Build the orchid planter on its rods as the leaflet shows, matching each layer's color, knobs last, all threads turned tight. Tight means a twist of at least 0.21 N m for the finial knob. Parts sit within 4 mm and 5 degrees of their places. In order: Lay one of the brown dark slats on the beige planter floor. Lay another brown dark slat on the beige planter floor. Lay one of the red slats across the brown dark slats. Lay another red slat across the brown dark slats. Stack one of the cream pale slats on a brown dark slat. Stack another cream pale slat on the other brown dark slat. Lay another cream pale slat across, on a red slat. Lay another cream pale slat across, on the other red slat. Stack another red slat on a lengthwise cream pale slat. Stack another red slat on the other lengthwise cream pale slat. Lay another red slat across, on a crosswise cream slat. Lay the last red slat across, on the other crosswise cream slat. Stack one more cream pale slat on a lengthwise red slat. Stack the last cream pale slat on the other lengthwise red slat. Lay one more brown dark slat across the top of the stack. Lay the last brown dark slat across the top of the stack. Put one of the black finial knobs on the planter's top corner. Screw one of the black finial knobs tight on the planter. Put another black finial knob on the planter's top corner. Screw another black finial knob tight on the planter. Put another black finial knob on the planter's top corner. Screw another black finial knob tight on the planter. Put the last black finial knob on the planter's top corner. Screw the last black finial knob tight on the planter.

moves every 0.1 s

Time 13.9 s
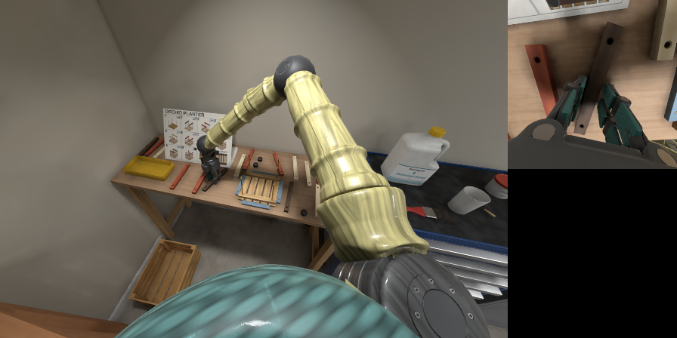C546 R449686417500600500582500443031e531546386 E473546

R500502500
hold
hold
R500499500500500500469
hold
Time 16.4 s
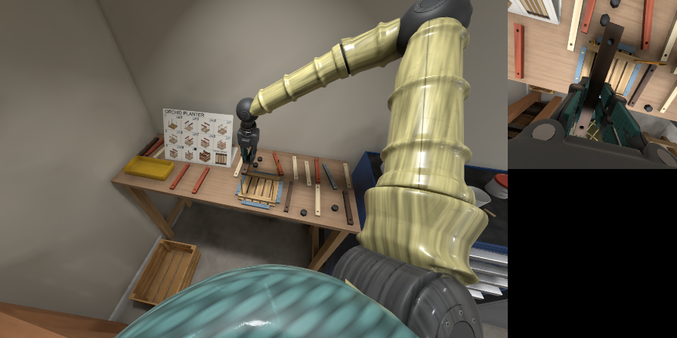C546 R498637403499600500597501475021e592515367 E473546

R509510497500498499500
R504505498
hold
hold
hold
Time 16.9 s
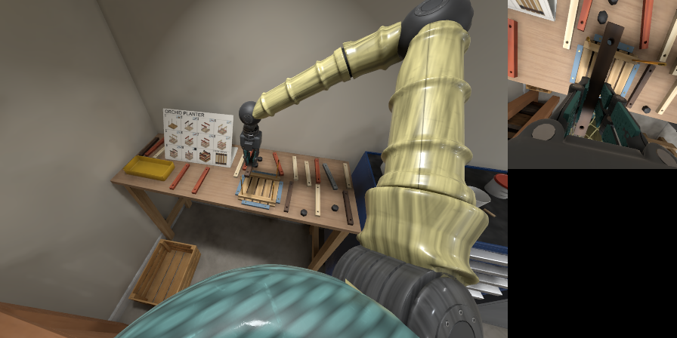C546 R500639403500600500597500477021e594516367 E473546

hold
hold
hold
hold
R499499500
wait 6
R498503499
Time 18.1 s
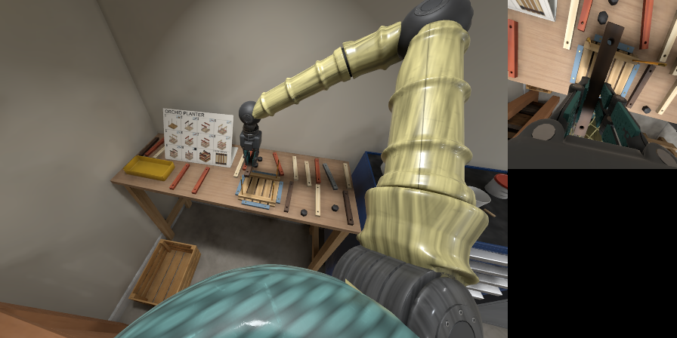C546 R500639403500600500597500476021e594516367 E473546

R497506500
R496508500
R496507500
R498504500
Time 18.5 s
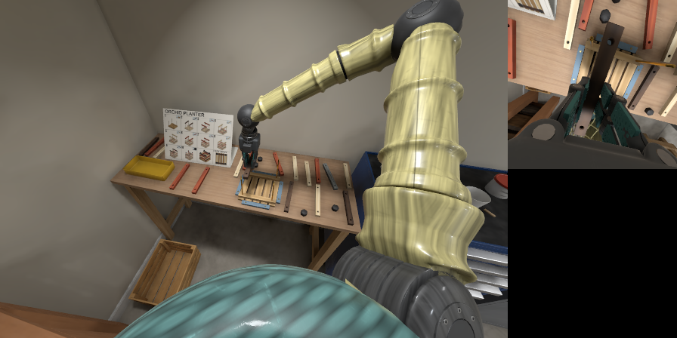C546 R499642403500600500597500477021e591517369 E473546

hold
hold
hold
hold
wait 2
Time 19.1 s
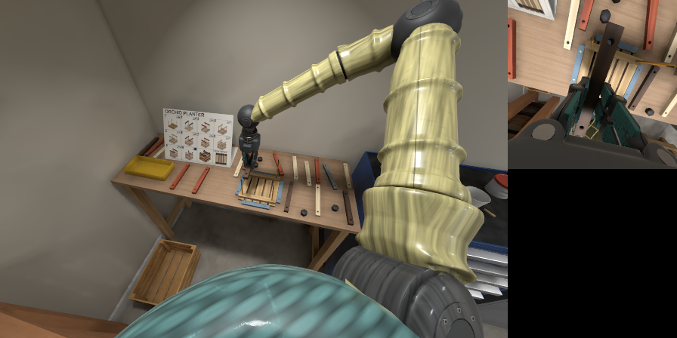C546 R498643403500600500597500476021e591517369 E473546

R494500500
R489500502
R487501503
R487501503
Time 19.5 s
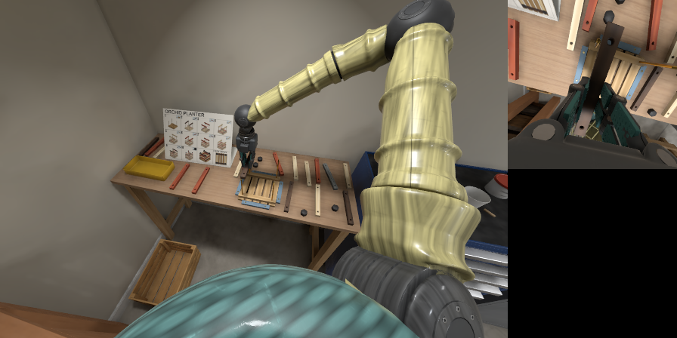C546 R496643404500600500597500477021e588517370 E473546

R490502502
R494503501
R498504500e495500502
R500505500e496500501
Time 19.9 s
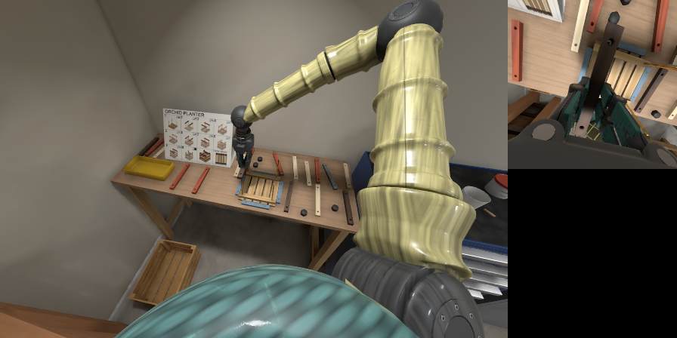C546 R492645405500600500597500476021e584518372 E473546

R500506499
R499506499
hold
hold
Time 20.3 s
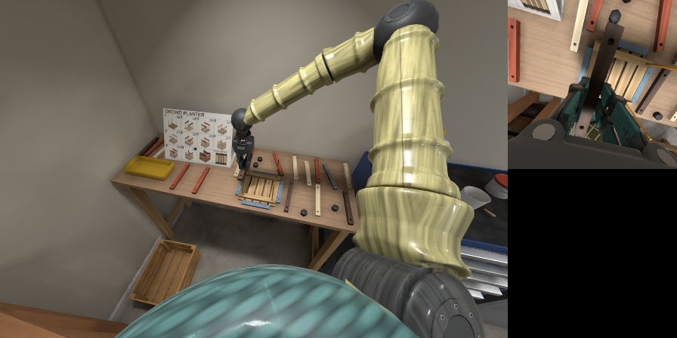C546 R492647405500600500597500476021e583518372 E473546

hold
R500505499
R500512500
R500521500
